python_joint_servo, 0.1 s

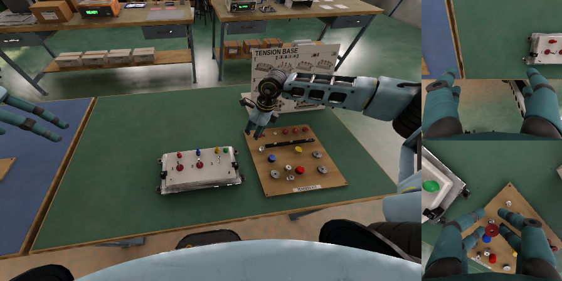R joints 97 52 -108 101 -89 77 -87, 482 -237 90, 1 0 -100, 71 -71 1, 19, tips 19 -18 131, 19 17 131, -19 20 132, -19 -19 132. L joints 109 80 -80 113 -75 115 -54, 378 361 311, 0 0 -100, 0 -100 0, 112, tips 19 66 131, 19 -66 131, -19 -66 131, -19 66 131. Torso joints 687. Base. Camera 125 -9 569, 57 -8 -82, -13 -99 0
right.servo_j([1.689, 0.913, -1.889, 1.763, -1.550, 1.336, -1.517])
right.gripper.move(0.019)
right.move_thumb(0.019, -0.018, 0.131)
right.move_index(0.019, 0.017, 0.131)
right.move_middle(-0.019, 0.020, 0.132)
right.move_ring(-0.019, -0.019, 0.132)
left.servo_j([1.901, 1.392, -1.394, 1.964, -1.306, 2.008, -0.934])
left.gripper.move(0.112)
left.move_thumb(0.019, 0.066, 0.131)
left.move_index(0.019, -0.066, 0.131)
left.move_middle(-0.019, -0.066, 0.131)
left.move_ring(-0.019, 0.066, 0.131)
torso.move(0.687)
base.move(0.000, 0.000, 0.000)

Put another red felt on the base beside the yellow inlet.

right.servo_j([1.723, 0.798, -1.869, 1.896, -1.526, 1.354, -1.450])
right.move_index(0.019, 0.018, 0.131)
right.move_middle(-0.019, 0.016, 0.130)
right.move_ring(-0.019, -0.015, 0.130)
left.servo_j([1.900, 1.394, -1.395, 1.967, -1.307, 2.005, -0.935])
torso.move(0.688)
